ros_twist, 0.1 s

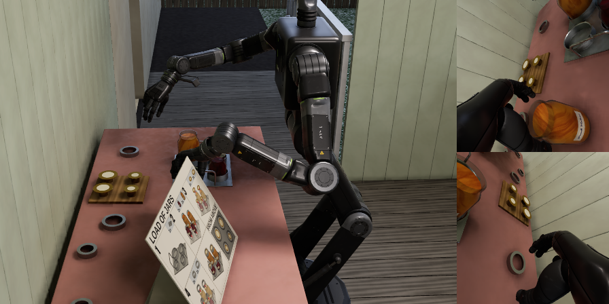R 522 -199 133, 34 2 -94, 43 89 17, 66, tips 15 6 125, 24 87 126, 6 88 126, -10 40 66, -22 39 59. L 390 306 123, 30 13 -95, -65 75 -10, 82, tips 15 1 124, 24 -96 126, 6 -95 125, -10 -40 67, -22 -39 60. Base. Camera 354 1930 1026, -5 -90 -44, -100 5 1

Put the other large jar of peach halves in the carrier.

right_twist: {linear: {x: 0.000, y: 0.000, z: 0.000}, angular: {x: 0.00, y: 0.00, z: 0.00}}
right_gripper: {position: 0.066}
right_thumb: {thumb_x: 0.000, thumb_y: 0.000, thumb_z: 0.000}
right_index: {index_x: 0.000, index_y: 0.000, index_z: 0.000}
right_middle: {middle_x: 0.000, middle_y: 0.000, middle_z: 0.000}
right_ring: {ring_x: 0.000, ring_y: 0.000, ring_z: 0.000}
right_little: {little_x: 0.000, little_y: 0.000, little_z: 0.000}
left_twist: {linear: {x: -0.001, y: 0.001, z: -0.019}, angular: {x: 0.00, y: 0.00, z: 0.00}}
left_gripper: {position: 0.082}
left_thumb: {thumb_x: 0.000, thumb_y: 0.000, thumb_z: 0.000}
left_index: {index_x: 0.000, index_y: 0.000, index_z: 0.000}
left_middle: {middle_x: 0.000, middle_y: 0.000, middle_z: 0.000}
left_ring: {ring_x: 0.000, ring_y: 0.000, ring_z: 0.000}
left_little: {little_x: 0.000, little_y: 0.000, little_z: 0.000}
cmd_vel: {linear: {x: 0.000, y: 0.000}, angular: {z: 0.00}}
